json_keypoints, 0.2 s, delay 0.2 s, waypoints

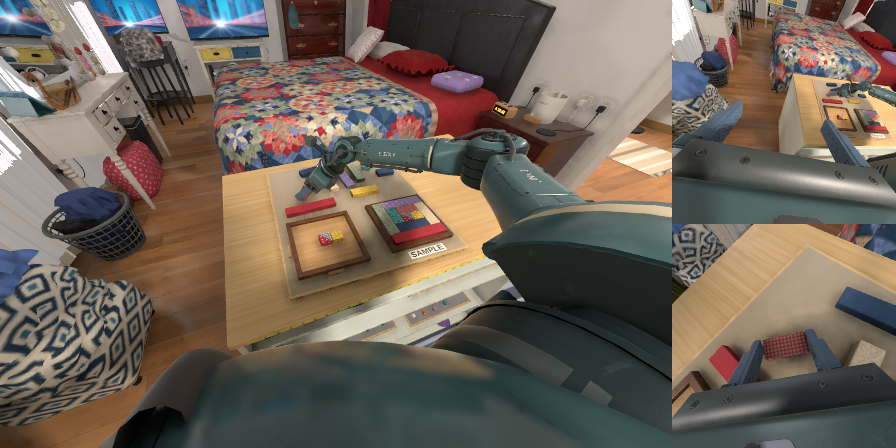R 637 -234 832, 50 44 -74, 66 -75 0, 60. L 223 295 1209, 85 -29 -45, -33 -94 -1, 110. Base. Head -30 46. Camera 99 -40 1258, 60 -35 -72, -50 -87 0
{"right": {"points": [577.0, -287.7, 921.7, 610.2, -204.6, 832.5, 663.2, -264.1, 832.3]}, "left": {"points": [120.9, 329.9, 1262.3, 201.2, 233.7, 1208.4, 243.8, 356.5, 1209.4]}, "base": [0.0, 0.0, 0.000], "head": [-0.521, 0.800]}

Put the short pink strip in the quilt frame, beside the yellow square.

{"right": {"points": [577.3, -288.0, 922.2, 614.6, -210.1, 832.8, 658.5, -258.5, 832.8]}, "left": {"points": [120.9, 329.9, 1262.8, 201.2, 233.6, 1208.9, 243.8, 356.4, 1209.9]}, "base": [-0.1, -0.1, 0.000], "head": [-0.520, 0.800]}
